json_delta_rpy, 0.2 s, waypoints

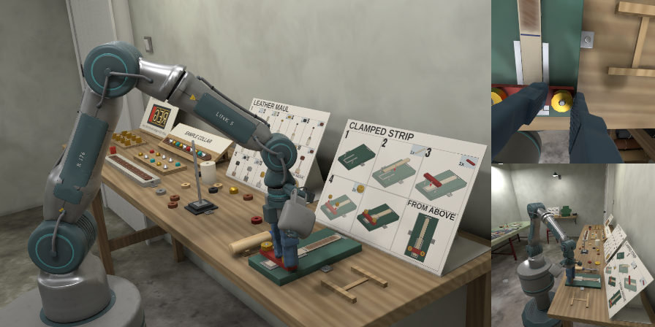R 370 -374 870, -4 -9 -100, -43 -90 10, 35. Camera -395 -1073 1434, 65 69 -30, 71 -70 -9

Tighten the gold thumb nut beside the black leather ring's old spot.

{"arm": {"position": {"x": 9.8, "y": -1.5, "z": 0.0}, "rotation": {"roll": 0.3, "pitch": 0.1, "yaw": 37.3}, "grip": 0.40}}
